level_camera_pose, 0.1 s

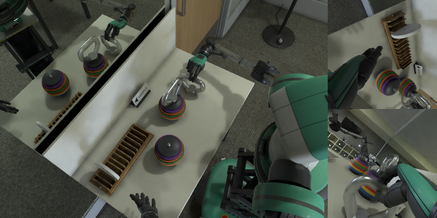R 112 1128 809, -39 67 -63, -35 -74 -57, 21, tips 15 30 124, 24 66 125, 7 65 125, -10 40 65, -21 39 58. L -100 1043 245, 17 13 98, 40 -92 5, 27, tips 55 -104 74, 27 -143 97, 4 -150 106, -17 -144 97, -39 -120 89. Base. Camera 1240, -3 87 49, 100 4 0
R528782452461567437465426443021t500500500i500500500m500500500r500500500l500500500 L475761311517513598540408505027t500500500i500500500m500500500r500500500l500500500 B500500500

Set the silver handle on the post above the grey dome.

R528782452461567437465426443005t504535485i498482494m499481492r500500497l501500497 Lm500497496l499497496
